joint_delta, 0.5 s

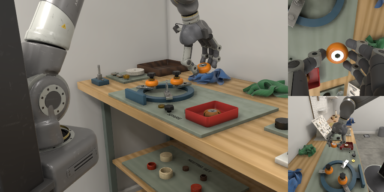R joints 13 23 -7 92 -10 53 -4, 680 -212 153, 33 -11 -94, 79 -51 34, 51, tips 0 -35 176, 30 30 177, 0 39 179, -30 30 177. Torso joints 670. Base. Camera -459 -531 390, 86 43 -28, 43 -90 -6

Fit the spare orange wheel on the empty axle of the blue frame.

R396548506414408716557485t500506499i500500500m500491499r500500500 B500500500
